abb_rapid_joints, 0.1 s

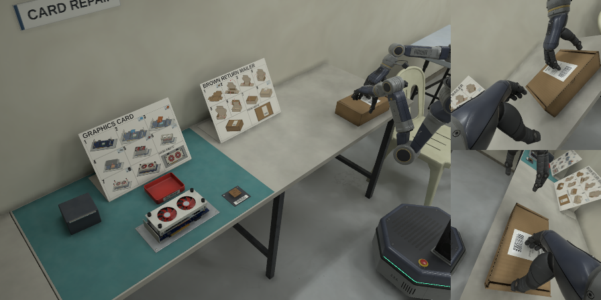R joints 18 78 -82 66 94 -68 -31, 535 7 899, -10 -11 -99, 23 96 -13, 83, tips 15 -3 125, 21 96 126, 4 96 126, -12 97 122, -28 97 106. L joints 42 24 -32 125 28 -97 -6, 456 218 955, 17 -4 -99, -95 25 -17, 84, tips 14 3 124, 21 -97 125, 4 -96 125, -13 -97 122, -28 -98 106. Torso joints 548. Base. Camera -463 1709 1988, 63 -45 -63, -59 -81 0
T_ROB_R: MoveAbsJ [17.6,78.0,-82.4,66.1,93.9,-68.2,-30.9], vmax, fine, tool0;
T_ROB_R: g_MoveTo 83.4;
T_ROB_R: Set_thumb [14.9,-2.6,124.6];
T_ROB_R: Set_index [20.8,95.8,125.9];
T_ROB_R: Set_middle [3.9,95.7,125.7];
T_ROB_R: Set_ring [-12.5,96.7,121.8];
T_ROB_R: Set_little [-27.9,97.2,105.6];
T_ROB_L: MoveAbsJ [42.2,24.1,-31.9,124.7,28.2,-96.8,-6.5], vmax, fine, tool0;
T_ROB_L: g_MoveTo 84.4;
T_ROB_L: Set_thumb [14.5,3.1,123.9];
T_ROB_L: Set_index [21.4,-96.6,125.2];
T_ROB_L: Set_middle [3.9,-96.0,125.1];
T_ROB_L: Set_ring [-12.7,-97.2,121.6];
T_ROB_L: Set_little [-27.5,-97.7,105.8];
Set_torso [548.2];
Set_base [0.0,0.0,0.0];

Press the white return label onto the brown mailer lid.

T_ROB_R: MoveAbsJ [18.0,78.6,-83.5,67.0,94.7,-67.8,-30.3], vmax, fine, tool0;
T_ROB_R: g_MoveTo 83.8;
T_ROB_R: Set_thumb [15.0,-1.7,124.7];
T_ROB_R: Set_index [20.9,96.1,125.2];
T_ROB_R: Set_middle [4.1,96.2,126.0];
T_ROB_R: Set_ring [-12.5,96.6,121.8];
T_ROB_L: MoveAbsJ [46.9,27.7,-27.6,121.3,37.6,-100.8,-13.3], vmax, fine, tool0;
T_ROB_L: g_MoveTo 84.1;
T_ROB_L: Set_thumb [14.5,3.0,123.9];
T_ROB_L: Set_index [21.4,-96.8,125.1];
T_ROB_L: Set_middle [4.0,-96.1,124.8];
T_ROB_L: Set_little [-27.4,-97.8,106.2];
Set_torso [546.9];
Set_base [0.0,-0.1,0.0];
